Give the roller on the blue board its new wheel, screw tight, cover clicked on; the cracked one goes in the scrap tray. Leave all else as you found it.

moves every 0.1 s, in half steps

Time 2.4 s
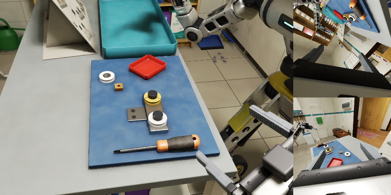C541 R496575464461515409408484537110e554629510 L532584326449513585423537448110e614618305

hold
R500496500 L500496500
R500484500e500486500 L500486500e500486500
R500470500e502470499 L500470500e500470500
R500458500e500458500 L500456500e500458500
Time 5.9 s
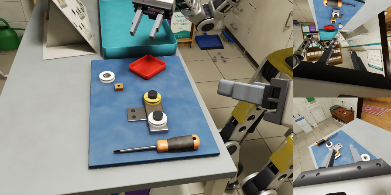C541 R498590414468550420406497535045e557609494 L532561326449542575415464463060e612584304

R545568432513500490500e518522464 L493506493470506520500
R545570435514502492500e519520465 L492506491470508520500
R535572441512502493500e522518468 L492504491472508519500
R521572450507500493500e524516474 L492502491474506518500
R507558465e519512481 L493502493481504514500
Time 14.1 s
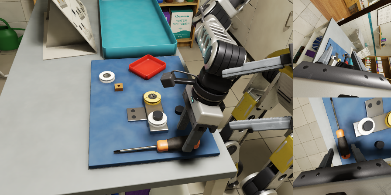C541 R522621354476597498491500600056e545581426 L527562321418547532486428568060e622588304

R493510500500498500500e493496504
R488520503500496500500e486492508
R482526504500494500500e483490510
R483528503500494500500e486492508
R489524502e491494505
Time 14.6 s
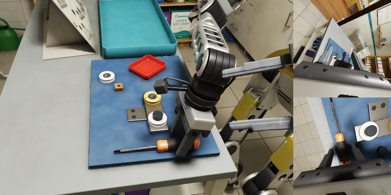C541 R519626355476597497488500599056e542580427 L527562321418547532486428568060e622588304

R496518500e495496503
hold
hold
hold
R500500500500500500460
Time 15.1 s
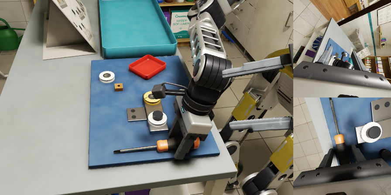C541 R518628355476597497487500599056e541579428 L527562321418547532486428568060e622588304

R500500500500500500460
R500500500500500500462
hold
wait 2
R500484500e491486501 L495506515497502499494
R498464501497502499500e480474505 L487512529496502500500
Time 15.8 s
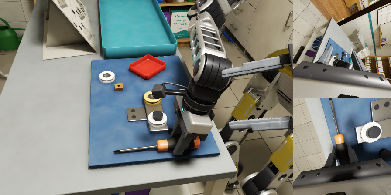C541 R518627355476597497487500599033e541578428 L527562322418547532486429569054e622588304

R490446506489508497500 L483516538495502503500
R482438513481514493500 L483516541493504504500e485516514
R478436518476518491500 L484518543492504502500e482516513
R475442517473520491500 L484518543494504501500
R475452517473520491500 L484518543494504501500
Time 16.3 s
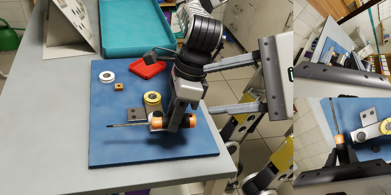C541 R514612358480596482501518598033e533576438 L523567333418547532490433573054e618592307

R475460517473520491500 L484516543495504503500
R475468520473520491500 L484516543495504503500
R474474518473522491500 L484518543494504501500
R474478518473522491500 L482518544494504501500
R474480518471520492500 L481518542494502501500
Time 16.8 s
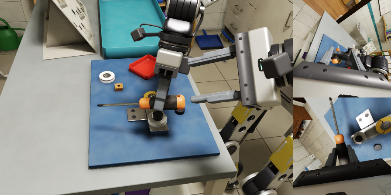C541 R507603363482591462522542588033e530580450 L518572345418547532494437577054e614595310

R474480518470520490500 L483518541493502504500e479516520
R474480518472520489500 L484516543493504504500e480516521
R474480518473520491500 L484518543494504501500e479514520
R472480519474520492500 L484518543494504501500e478512518
R472480519473520491500 L484518543494504501500e479512520
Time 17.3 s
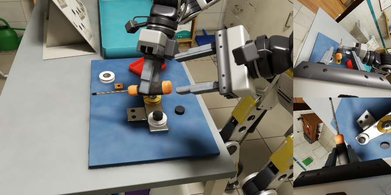C541 R500598369480579443541560569032e530587461 L514577356418547532498441581054e608598316

R474480518471520492500 L483518541494504501500
R475480520474520492500 L483518541494504501500
R476482519477518493500 L484518543495504503500
R482486513482514494500 L486516539495502503500
R488492507488510496500 L488512531497502502500
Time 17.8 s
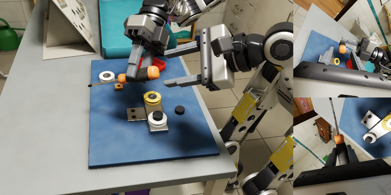C541 R494593374474567430555570546032e534593469 L510581368418547532502446584054e603601321

R493496504 L493506516
R498498501497500499500 L499502505
hold
hold
R500500500 L488508503497500499500
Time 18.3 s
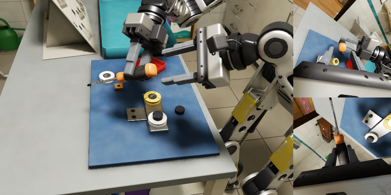C541 R493592374474565428557570543032e534594470 L509582370418547532503446584054e602601322

L475514508
L463520513
L458524516e476508526
L454524516e476508529
L457524517
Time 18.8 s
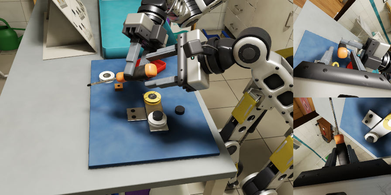C541 R493592374474565428557570543032e534594470 L501587373418547532502447585054e596603328

L465520512
L475514508
L486508504
L495502503
hold
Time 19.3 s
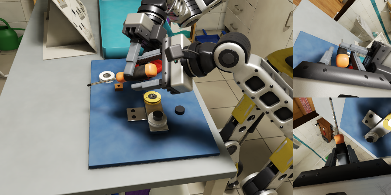C541 R493592374474565428557570543032e534593470 L493591376418547532503447585054e593603331

L500500500500500500460
L500500500500500500460
L502500499500500500460
L502500499500500500490
L500500500500500500490
L500500500500500500490
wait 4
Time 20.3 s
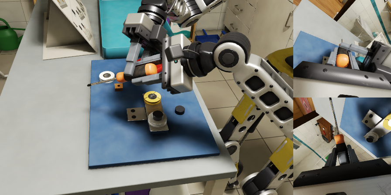C541 R493592374474565428557570543032e534593470 L493591376418547532502447585029e593603331

R500500500500500500523
hold
hold
hold
R502494508
R507482519
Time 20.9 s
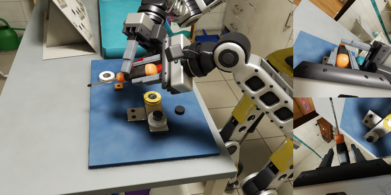C541 R493592375474565428557570543055e534593470 L493591376418547532502447585029e593603331

R514466538
R520450560
R524454570500494507512
R522476566502484518500
R519498559503476524500
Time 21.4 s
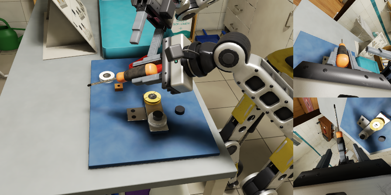C541 R498582389473563427550574546067e534592482 L493591376418547532503447585029e594603331

R519510550501472525500
R517516543501472525500 L502496503499500498500
R514520543502472527500 L502492508498500492500
R514520543502474527500 L505486511495500489500
R515518544502474527500 L507486515495500484500
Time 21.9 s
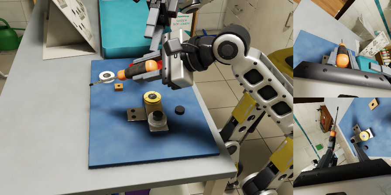C541 R503586402477559423517581556067e541594499 L494590377420552531500449586029e590601331

R516518542501472525500 L508486516494500483500
R514518538501472525500 L507488515493500481500
R513518532502474527500 L507490515492500479500
R508518525502474527500 L507490515491500477500
R506518517504474526500 L508490514493500476500e459472518
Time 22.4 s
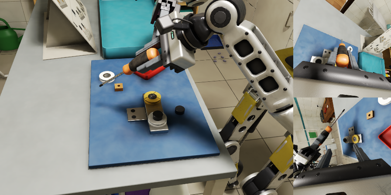C541 R507591411483556419483579558067e548592512 L496587381431568526491457590029e580593333

R502518511504474526500 L508488514494500478500
R499520505502472527500 L508488514492500479500
R497518499501472525500 L508488514492500479500
R497518495501474525500 L507490515492500479500e468454505
R496518493502474527500 L508488514494500478500e470444497
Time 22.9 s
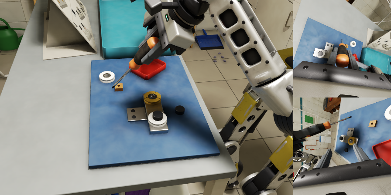C541 R507596412490555417451570552067e550592514 L498584385447582520483466593029e571583337

R496520493502472527500 L508488514494500478500e473444498
R497518495502472527500 L508488514492500479500e473444502
R495518496502474527500 L508488514492500479500e475444506
R496518493502474527500 L510486513494500478500e477446509
R496518493502474527500 L510486513494500478500e478446514
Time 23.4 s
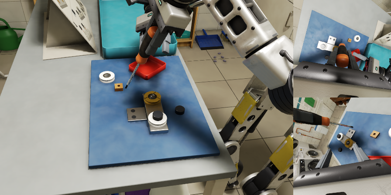C541 R506601411497556417424552538067e548593511 L501580389465593513477477595029e564568339

R495520496502474527500 L508486514492500479500e481446514
R495520496501474525500 L508486514492500479500e483448518
R496518493501472525500 L511486514494500478500e481446523
R496518493502472527500 L510488513494500478500e486450523
R495520496502474527500 L508488514492500479500e488450526
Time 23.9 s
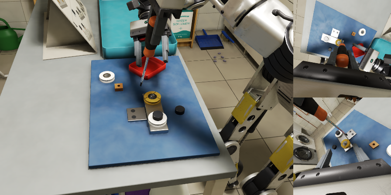C541 R505606409504558418408533519067e546594507 L503577392483598507474489596029e559554344

R496522493502474527500 L508496514492500479500e487456529
R496524490502474527500 L508508514492500479500e493466527
R498530482501476525500 L507524507495500484500e494480518
R504540472502476522500 L503532505498500492500e501496502
R505542466503480520500 L501528502e501500495
